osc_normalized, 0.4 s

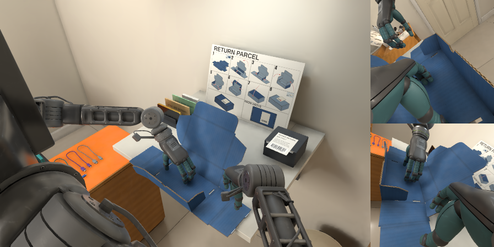R 463 -184 898, 3 8 -100, 61 79 8, 58, tips 15 10 124, 21 84 126, 4 83 125, -12 84 122. L 464 51 836, 1 -1 -100, 3 100 -1, 83, tips 17 4 124, 22 -94 125, 5 -95 124, -13 -96 122. Base. Camera 30 -448 1525, 58 57 -58, 66 -74 -8

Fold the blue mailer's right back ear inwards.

[0.355, -0.171, -0.148, 0.014, 0.190, 0.173, -0.50, -0.001, -0.028, 0.000, 0.000, 0.031, 0.000, 0.000, 0.026, 0.000, 0.000, 0.026, 0.000, 0.000, 0.000, 0.000, 0.000, 0.000, 0.000, -0.68, 0.000, 0.000, 0.000, 0.000, 0.000, 0.000, 0.000, 0.000, 0.000, 0.000, 0.000, 0.000, 0.000, 0.000, 0.000]
